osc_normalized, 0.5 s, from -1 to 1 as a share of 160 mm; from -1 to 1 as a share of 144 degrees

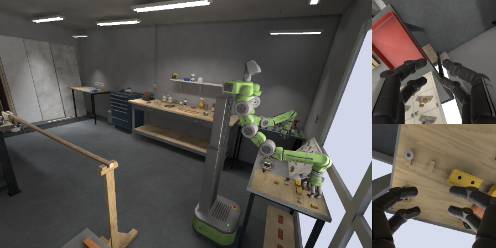R 604 -228 50, -1 1 -100, -36 93 1, 47, tips 19 -31 131, 18 31 131, -18 31 131, -18 -31 130. L 441 475 176, 0 0 -100, 54 84 0, 26, tips 18 21 146, 18 -21 147, -18 -21 147, -18 21 147. Base. Camera 278 -1432 766, -44 84 -32, 87 49 8

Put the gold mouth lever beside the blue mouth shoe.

[0.227, -0.319, -0.156, 0.000, 0.000, -0.065, 0.26, 0.000, 0.000, 0.000, 0.000, 0.000, 0.000, 0.000, 0.000, 0.000, 0.000, 0.000, 0.000, 0.001, -0.002, 0.001, 0.000, 0.000, 0.000, 0.59, 0.000, 0.000, 0.000, 0.000, 0.000, 0.000, 0.000, 0.000, 0.000, 0.000, 0.000, 0.000, 0.000, 0.000, 0.000]
